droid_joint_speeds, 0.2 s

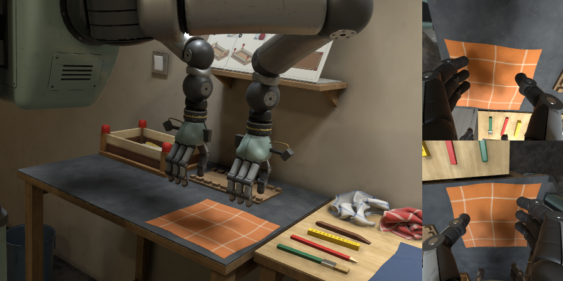R joints 101 47 -119 117 -67 -3 -31, 453 -242 119, 1 1 -100, -99 -14 -1, 74, tips 0 -46 145, 23 45 147, 0 45 147, -23 45 147. L joints 96 0 -112 98 -68 3 15, 426 -53 113, 0 1 -100, 99 14 0, 74, tips 0 46 145, 23 -45 147, 0 -45 147, -23 -45 147. Torso joints 791. Base. Camera -345 -850 480, 71 67 -24, 70 -71 9

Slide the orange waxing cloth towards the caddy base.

[-0.29, -0.08, -0.07, -0.19, 0.19, -0.19, -0.08, 0.41, 0.000, 0.000, 0.000, 0.000, 0.000, 0.000, 0.000, 0.000, 0.000, 0.000, 0.000, 0.000, -0.22, -0.06, -0.17, -0.22, 0.16, -0.14, -0.19, 0.41, 0.000, 0.000, 0.000, 0.000, 0.000, 0.000, 0.000, 0.000, 0.000, 0.000, 0.000, 0.000, 0.001, 0.000, 0.000, 0.00]
